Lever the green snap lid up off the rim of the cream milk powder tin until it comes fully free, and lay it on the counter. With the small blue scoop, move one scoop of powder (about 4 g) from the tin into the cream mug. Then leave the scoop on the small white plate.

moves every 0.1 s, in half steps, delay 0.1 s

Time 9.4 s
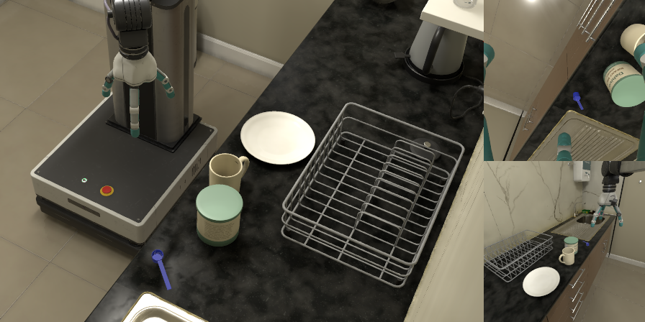C547 R458762534500600500589500454142t500418647i571541647m429541647e451701557

hold
R511500503492498498500t500504500i497498500m503498500
R532498508480494493500t500507500i494497500m506497500
R557492517465490485500t500510500i491495500m509495500
R578480522451486481500i496498500m504498500
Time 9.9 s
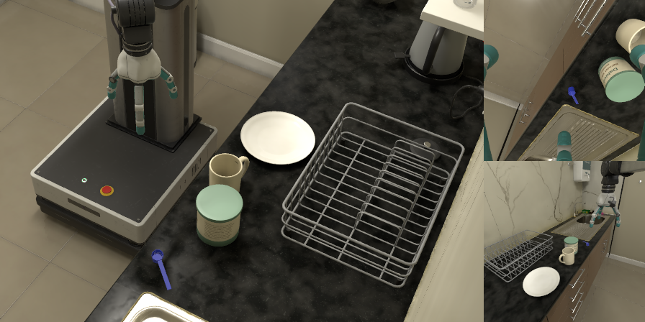C547 R464762534505599488590490458133t500425647i565538647m435538647e453701566

R583468523444484480500t500508502i489493503m511493503
R580458523445486482500t500496500i500500499m500500499
R566458517453488484500t500498499i498499499m502499499
R552462513464492488500t500500498
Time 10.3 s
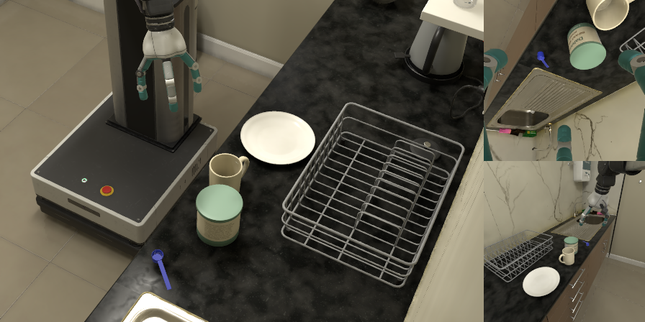C547 R478756538518589458591469472123t500428648i559534648m441534648e457701584

R533474507477494492500t500504499i500500499
Rt500514502i483490502m517490502
Rt500502500i500499500m500499500
R497500499500500500500t500499500i502501500m498501500
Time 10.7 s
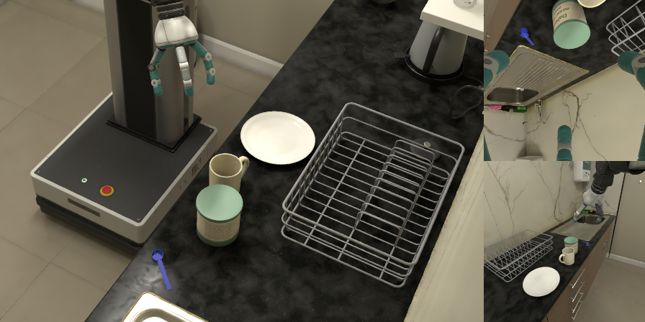C547 R484751538523582448590462480109t500435647i553531648m447531648e460701593

hold
hold
R500506500e501506502
R500516500e501518502
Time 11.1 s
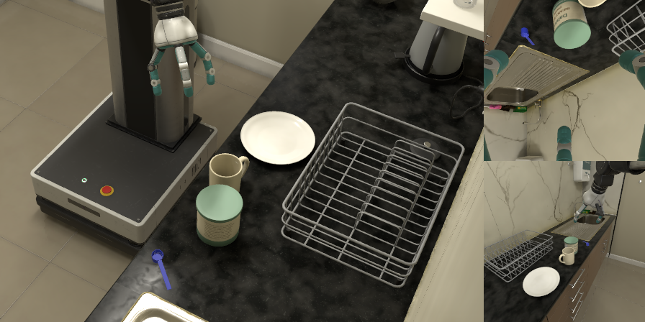C547 R484752538523582448590462480120t500431647i559534647m441534647e459701593

R500530500e501532502
R500542500e500540500
R500554500e503546496
R500562500e503548494
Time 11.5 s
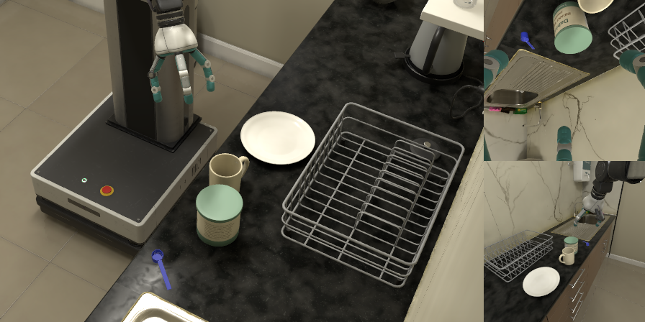C547 R484759538523582448590462480120t500431647i559534647m441534647e459709593

R500562500e503548494
R500556500e502548499
R500556500e500548500
R500556500e500548500
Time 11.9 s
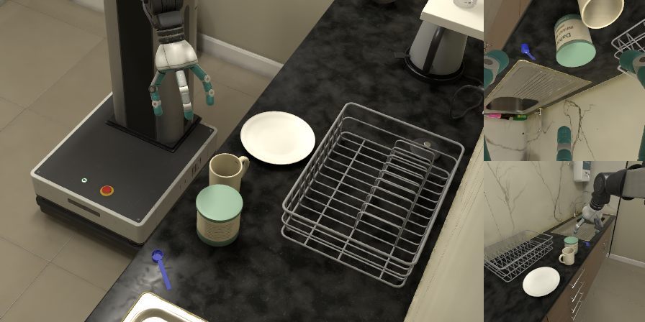C547 R484770538523583449590463479120t500431647i559534647m441534647e460719593

R500554500e500548500
R500556500e500548500
R498554501e500548500
R500556500e502548499
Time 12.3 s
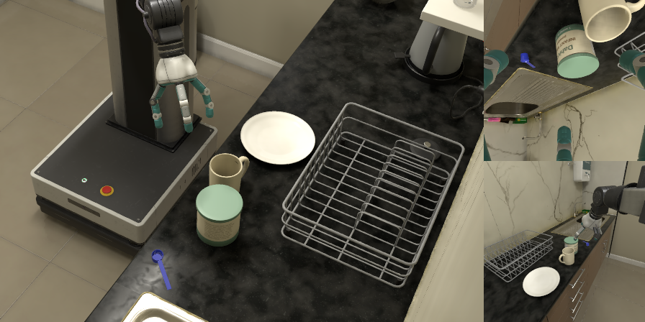C547 R484778538523583449590463479120t500431647i559534647m441534647e460726593

R500556500e500548500
R500558500e502548499
R500556500e500548500
R500556500e500548500
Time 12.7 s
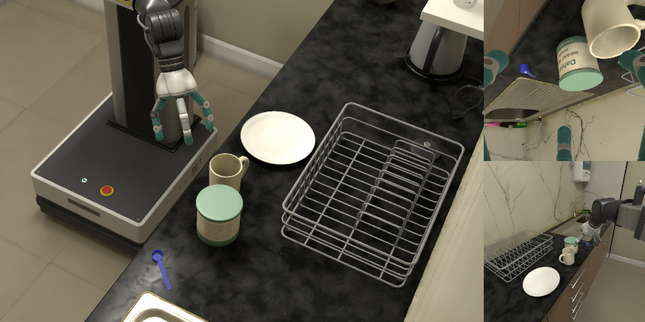C547 R484790538523583449590463479120t500431647i559534647m441534647e460739592

R500552500e499548503
R500544500e497548506
R498530501e497536506
R498514501e497518504
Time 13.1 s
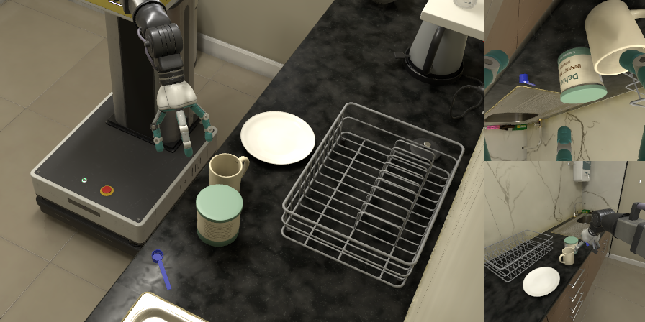C547 R484798538523582448590462480120t500431647i559534647m441534647e459748593

hold
hold
R511498483
R524498464497500499500
R540496440496500497500
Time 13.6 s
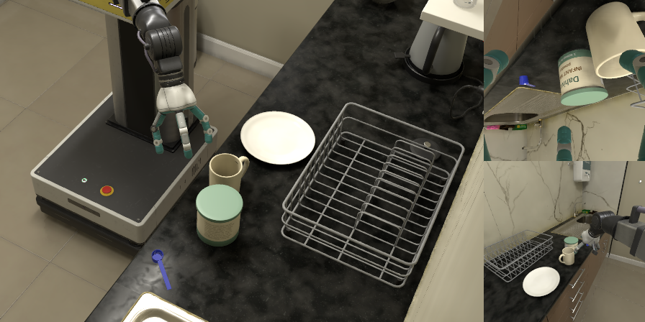C547 R485798537523582447590461480120t500431647i559534647m441534647e461748590

R547494427495500496500
R551494418495500496500
R554498419
R551510422507500505500
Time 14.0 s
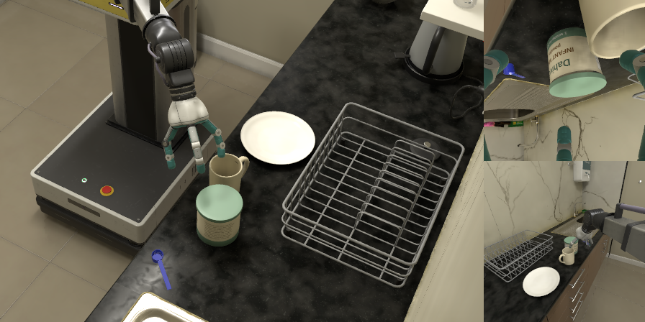C547 R493797524525580446589459481120t500431647i559534647m441534647e467748580

R545526428520500512500
R533540439535500518500
R524544453542502523500
R519540460545502524500
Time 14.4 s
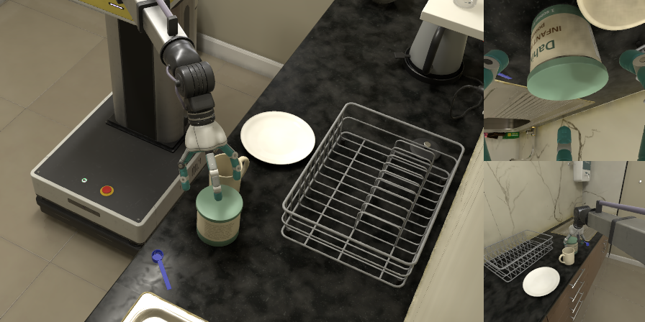C547 R502802510519588456592468476120t500431647i559534647m441534647e479748560

R519532463545502524500
R514522475545500524500
R509514486540500524500
R504504495533500519500
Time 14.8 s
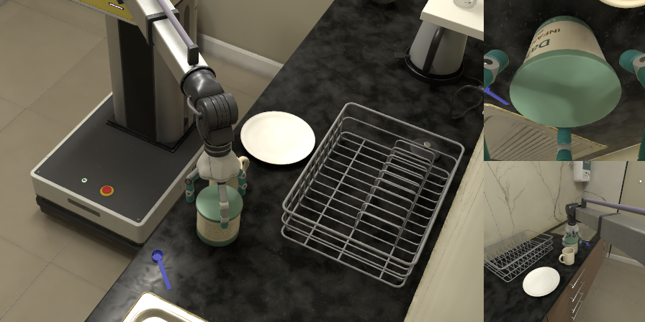C547 R505809504504599484595492469120t500431647i559534647m441534647e492748536

R502500495523502513500
R501498497513502507500
hold
hold
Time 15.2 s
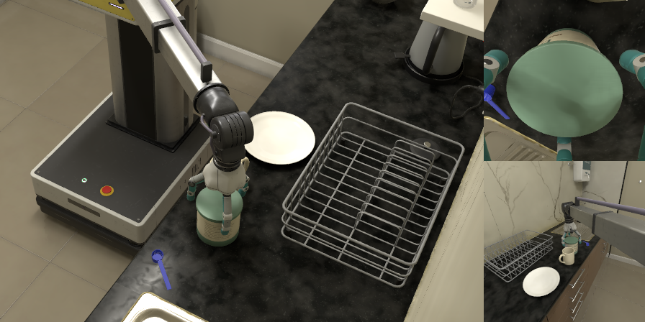C547 R506810503493600502595507469120t500431647i559534647m441534647e498748524

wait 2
Rt500505500i498499500m502499500
Rt500508500i495497500m505497500
Rt500511500i492496500m508496500
Rt500509500i491495500m509495500
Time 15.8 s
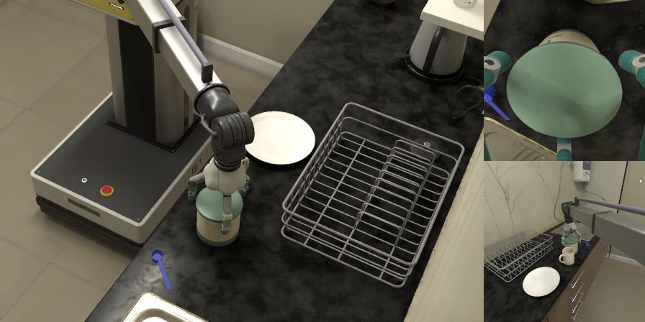C547 R506810503493600502595507469112t500437647i556532647m444532647e498748524

Rt500506500i491495500m509495500
Rt500493500i491495500m509495500
Rt500491500i496498500m509495500
Rt500507500i486492499m514492499
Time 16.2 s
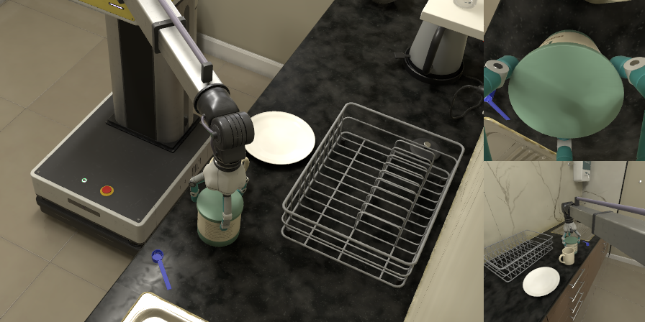C547 R506810503493600502595507469099t500439647i549528647m451528647e498748524

Rt500526498i470483494m530484494
Rt500537495i457477486m542478486
Ri457477486m541478486
Rt500530496m541477486
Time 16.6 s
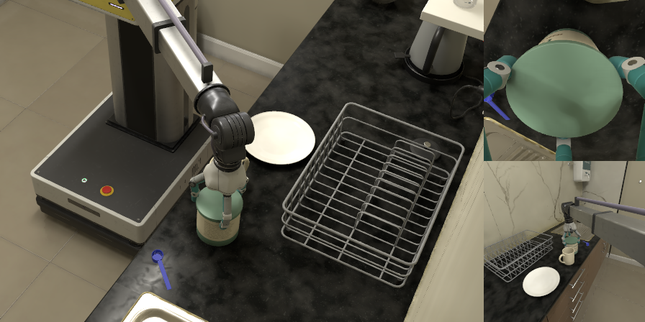C547 R506810503493600502595507469093t500443647i547527647m454526647e498748524

Ri458476486
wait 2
R500502500
R500508500
R500510500
hold
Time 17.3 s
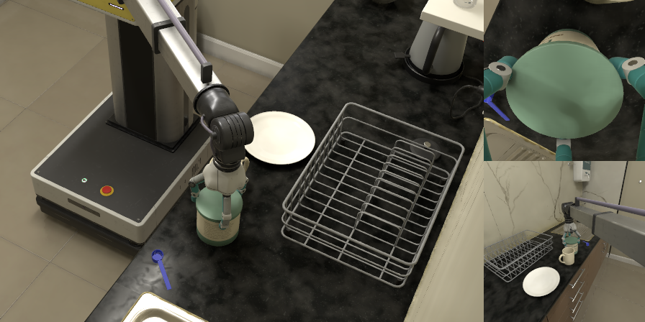C547 R505810503494600502595506469093t500443646i547527646m453525646e498749524

Rt500531496i460477488m541478488
R501506497
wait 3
R499504498503500505500
R497504499503500510500
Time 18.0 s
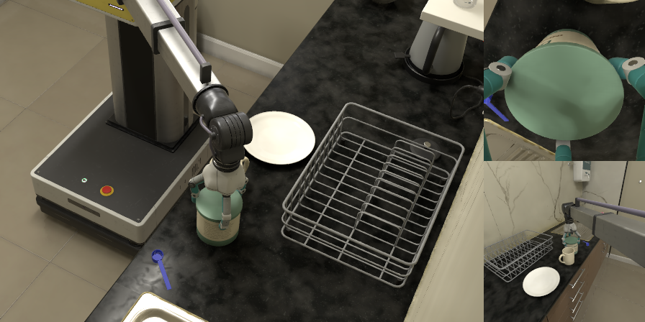C547 R505811503495600501595506469093t500443646i546526646m453525646e498750524

R497502499505500513500
R496500500505500513500
R494500501506500515500
R494498501506500515500
